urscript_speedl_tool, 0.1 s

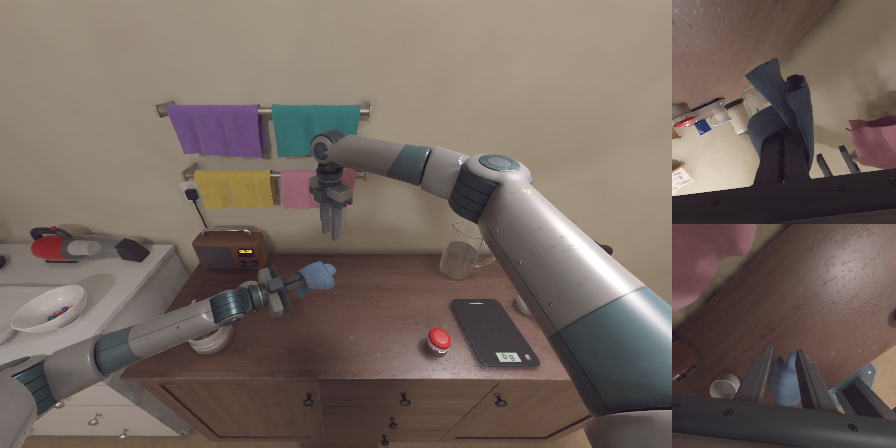R -15 417 548, 0 100 0, 67 0 -74, 35. L -51 519 470, 84 12 53, -47 -34 81, 3. Base. Head 0 35. Camera 801, 0 58 82, 100 0 0

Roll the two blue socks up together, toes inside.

speedl(in_tool([0.101, 0.067, 0.024, 0.00, 0.00, 0.04]), a=5) # right
rq_move(186) # right
speedl(in_tool([-0.003, -0.031, 0.079, 0.20, 0.35, 0.05]), a=5) # left
rq_move(246) # left
set_base([0.000, 0.000, 0.00])
set_head([0.00, 0.00])
